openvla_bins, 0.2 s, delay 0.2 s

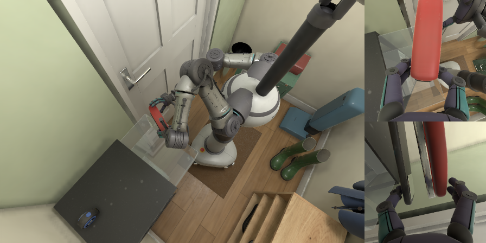R -125 -51 749, -74 60 -31, -7 -53 -85, 67, tips 0 -39 96, 8 40 97, -8 39 97. L -72 32 700, -31 -15 94, 85 -48 21, 22, tips 0 16 95, 8 -17 97, -8 -17 96. Camera 1708, 1 -38 -92

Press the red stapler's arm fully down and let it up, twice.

128 128 129 128 128 128 170 128 127 128 128 126 128 128 126 128 128 128 128 128 128 128 20 128 128 128 128 128 128 128 128 128
